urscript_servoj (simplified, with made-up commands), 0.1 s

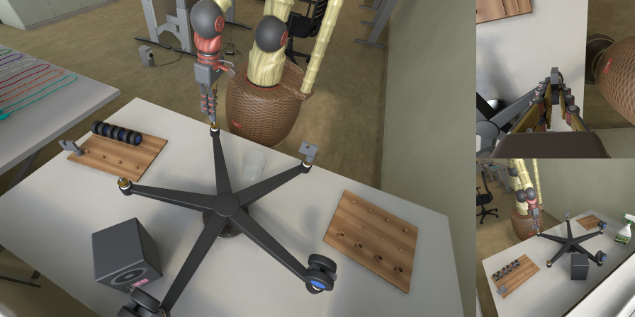R joints -10 -14 34 116 0 44 82, 407 67 201, 0 -1 -100, -95 -32 0, 11. Torso joints 184. Base. Camera 790 539 679, -48 -41 -78, -70 71 6
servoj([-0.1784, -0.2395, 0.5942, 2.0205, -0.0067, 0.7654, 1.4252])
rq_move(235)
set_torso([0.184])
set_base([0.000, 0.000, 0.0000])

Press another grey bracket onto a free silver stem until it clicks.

servoj([-0.1930, -0.2398, 0.6005, 2.0266, -0.0110, 0.7523, 1.4423])
rq_move(255)
set_base([0.000, 0.000, -0.0003])
